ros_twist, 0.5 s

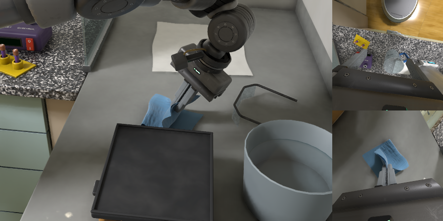R 372 -701 54, 5 41 -91, 49 78 38, 3. L 449 -85 272, 0 0 -100, 0 100 0, 110. Camera -335 -761 557, 80 10 -59, 16 -99 5

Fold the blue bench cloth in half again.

right_twist: {linear: {x: 0.003, y: -0.001, z: -0.020}, angular: {x: 0.15, y: -0.09, z: 0.09}}
right_gripper: {position: 0.000}
left_twist: {linear: {x: 0.000, y: 0.000, z: 0.000}, angular: {x: 0.00, y: 0.00, z: 0.00}}
left_gripper: {position: 0.110}
